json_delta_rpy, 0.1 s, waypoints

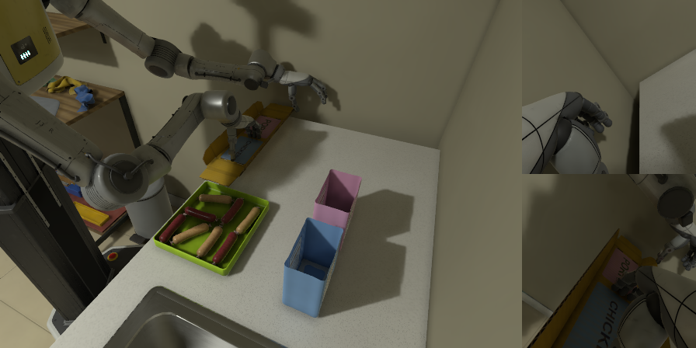R 572 104 9, 4 -2 -100, 52 85 0, 104, tips 8 -20 127, 25 123 129, 7 123 127, -11 123 126. L 829 268 65, 42 -8 -91, -89 17 -42, 85, tips 10 -1 134, 25 -102 136, 7 -102 136, -12 -102 131. Base. Camera 575 -757 607, 5 77 -64, 100 -8 -1

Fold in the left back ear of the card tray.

{"right": {"position": {"x": -0.8, "y": -4.5, "z": -22.1}, "rotation": {"roll": -0.9, "pitch": 1.2, "yaw": -0.5}, "thumb": {"thumb_x": 0.0, "thumb_y": 19.9, "thumb_z": 5.0}, "index": {"index_x": 0.0, "index_y": -9.9, "index_z": 4.0}, "middle": {"middle_x": -1.0, "middle_y": -4.1, "middle_z": 2.0}, "ring": {"ring_x": -0.1, "ring_y": 0.2, "ring_z": -0.1}}, "left": {"position": {"x": -1.6, "y": 5.0, "z": -19.2}, "rotation": {"roll": 0.0, "pitch": 0.2, "yaw": -0.9}, "thumb": {"thumb_x": -0.3, "thumb_y": -0.1, "thumb_z": 0.0}, "index": {"index_x": 0.0, "index_y": -0.1, "index_z": 0.0}, "middle": {"middle_x": 0.0, "middle_y": -0.1, "middle_z": 0.0}, "ring": {"ring_x": 0.0, "ring_y": -0.1, "ring_z": 0.0}}, "base": {"forward": -0.7, "left": -0.2, "turn_left": 0.0}}
